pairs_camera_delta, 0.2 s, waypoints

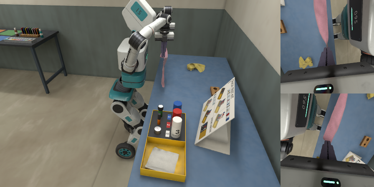R 168 -280 1396, 2 80 59, 100 -1 -2, 2. L 211 -417 1592, 1 84 54, -98 -9 15, 2. Base. Camera 888, -1 -82 -57

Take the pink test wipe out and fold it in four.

R: position x=+0 y=+0 z=+0 rotation rx=+0.0 ry=-0.1 rz=+0.0 grip=+2 | L: position x=+0 y=+0 z=+0 rotation rx=+0.1 ry=+0.0 rz=+0.0 grip=+3 | base forward=+0 left=+0 turn_left=+0.0
